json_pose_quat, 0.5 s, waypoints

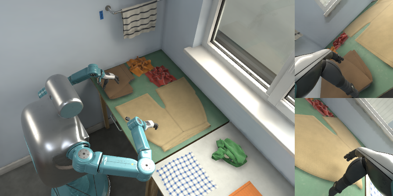R 530 -144 863, 0 0 -100, 100 0 0, 96, tips 15 -12 123, 21 106 124, 4 106 125. L 500 301 908, 0 0 -100, -100 0 0, 96, tips 15 12 123, 21 -106 124, 4 -106 125. Base. Camera 50 -793 2218, 36 51 -78, 84 -55 3
{"right": {"position": [0.530, -0.144, 0.863], "rotation": [0.000, 0.707, 0.707, 0.000], "gripper": 0.096, "thumb": [0.015, -0.012, 0.123], "index": [0.021, 0.106, 0.124], "middle": [0.004, 0.106, 0.125]}, "left": {"position": [0.500, 0.301, 0.908], "rotation": [0.000, -0.707, 0.707, 0.000], "gripper": 0.096, "thumb": [0.015, 0.012, 0.123], "index": [0.021, -0.106, 0.124], "middle": [0.004, -0.106, 0.125]}, "base": [0.000, 0.000, 0.000]}

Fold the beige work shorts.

{"right": {"position": [0.531, -0.144, 0.862]}, "left": {"position": [0.501, 0.301, 0.908]}, "base": [-0.101, -0.013, -0.032]}
